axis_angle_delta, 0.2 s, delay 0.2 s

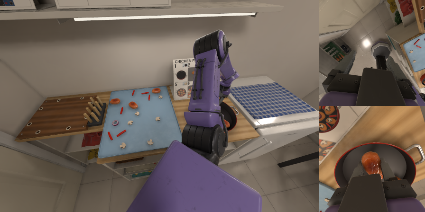R 82 -721 63, 0 0 -100, -97 -26 0, 50. L 492 319 406, 0 0 -100, 0 -100 0, 94. Base. Head -54 49. Camera 96 -64 611, 39 -54 -75, -81 -58 0

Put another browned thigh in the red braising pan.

right position: 0.1 0.4 -2.9; rotation: 0.03 0.03 -1.00 1.5; gripper: 4.4
left position: 0.0 0.0 0.0
base: 0.0 0.0 0.0
